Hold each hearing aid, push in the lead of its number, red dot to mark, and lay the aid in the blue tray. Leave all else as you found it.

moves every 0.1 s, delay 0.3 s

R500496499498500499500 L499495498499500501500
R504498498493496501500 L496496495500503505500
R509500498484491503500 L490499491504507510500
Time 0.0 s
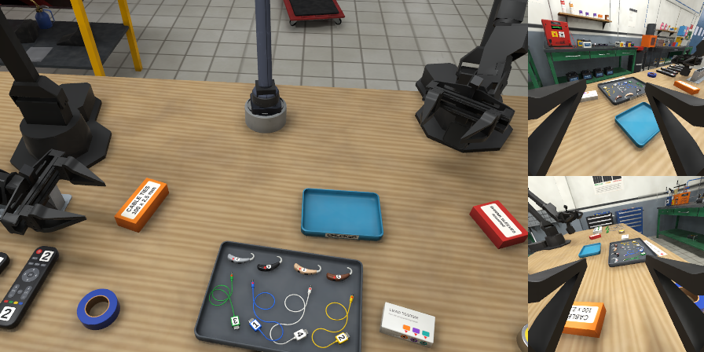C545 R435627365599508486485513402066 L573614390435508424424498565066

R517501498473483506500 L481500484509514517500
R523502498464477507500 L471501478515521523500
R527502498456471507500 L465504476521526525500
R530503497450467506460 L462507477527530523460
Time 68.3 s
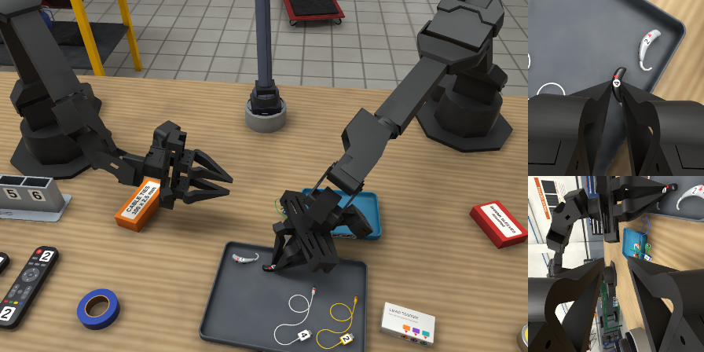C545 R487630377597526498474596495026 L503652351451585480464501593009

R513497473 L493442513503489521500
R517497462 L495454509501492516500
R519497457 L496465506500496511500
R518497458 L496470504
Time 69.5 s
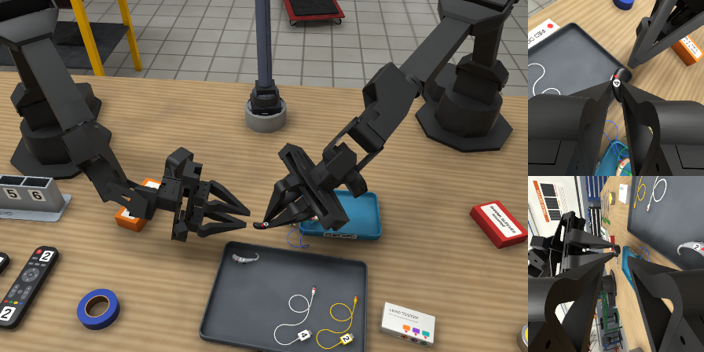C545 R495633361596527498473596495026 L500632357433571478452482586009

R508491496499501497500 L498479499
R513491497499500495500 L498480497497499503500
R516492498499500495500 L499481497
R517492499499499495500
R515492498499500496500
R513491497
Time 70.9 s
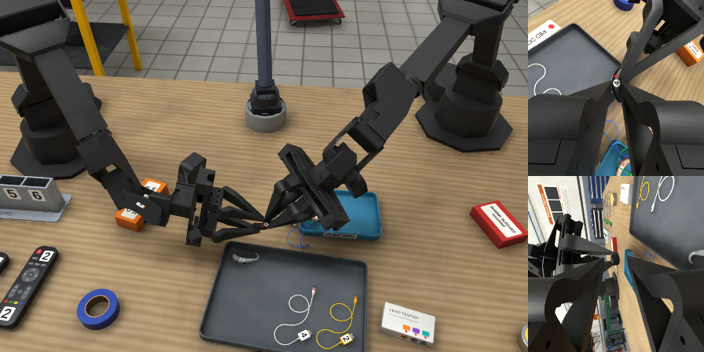C545 R501634360597524498476597497026 L500632356433571477451482586009

hold
R504487496
R504487497498501497500
R504486497 L498481497
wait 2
R504487498498500497474
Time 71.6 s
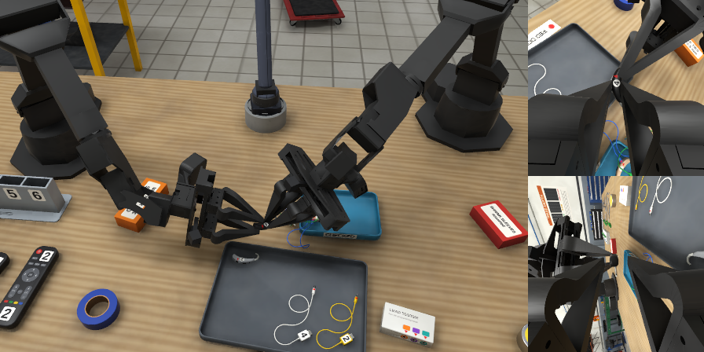C545 R501634359597524496476597498026 L500632356433571477451482586009

hold
hold
hold
hold
hold
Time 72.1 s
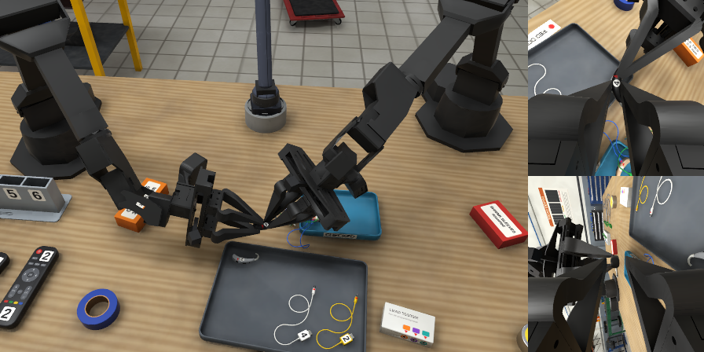C545 R501634359597524496476597498012 L500632356433571477451482586009

hold
hold
L498481497498499503511
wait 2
L495481500
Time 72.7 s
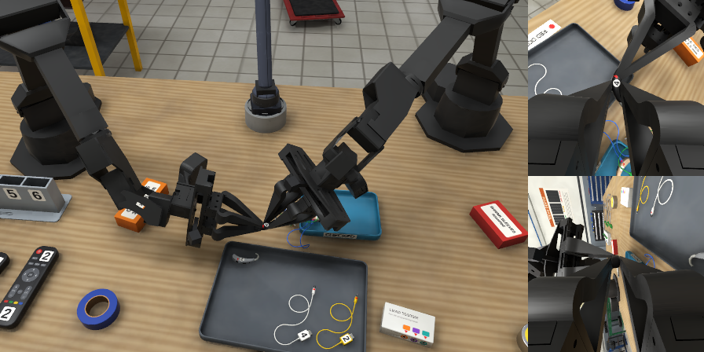C545 R501634359597523496477597498008 L500632356434571477451482586009

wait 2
L501472500
L507464499496502502500
L511462495488512497500
L514466488479525491500
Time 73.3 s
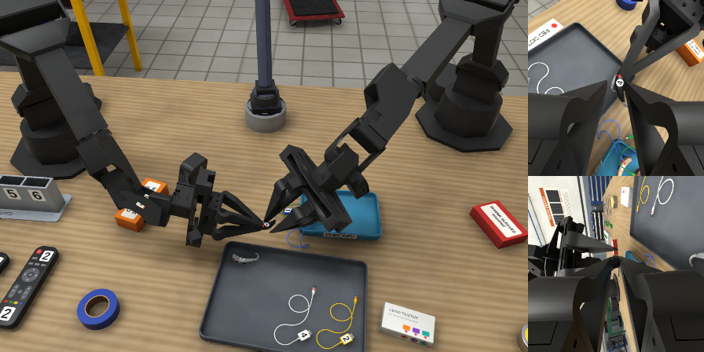C545 R501634359597523496477597498008 L501632356434571477451482585020

L515475481470538485500
R504487500 L515484477466547481494
R507480504 L514497477465552478500
R512471510498500496500 L514504478466554476500
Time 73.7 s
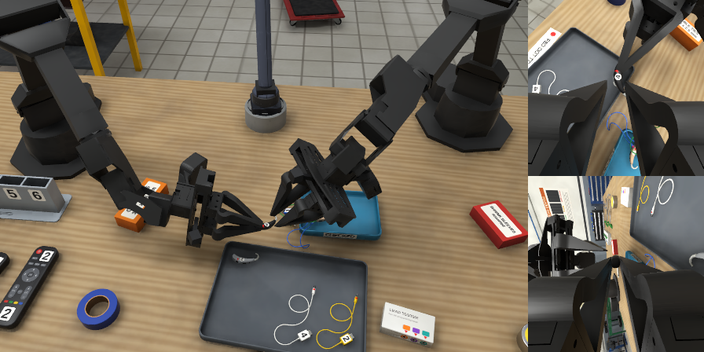C545 R501634359597523496477597498008 L505627355436575481472501596020

R521457520497499495500 L513504478468555476500
R530446529 L514504477469556476500
R537441537497499495500 L515505476472558476500
R540438539 L516505475474559476500
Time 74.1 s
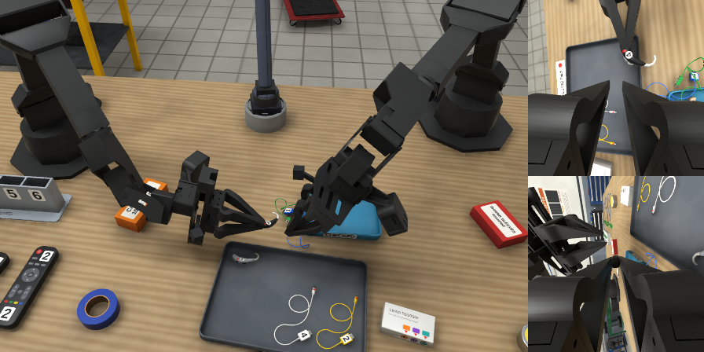C545 R503631361597523496477597498008 L509631350448585487537536585014

R537440537 L517506474477559476500
R531445531 L517507475479558476500
R522454521 L511515479484550479500
R515462512 L504522485489539484500
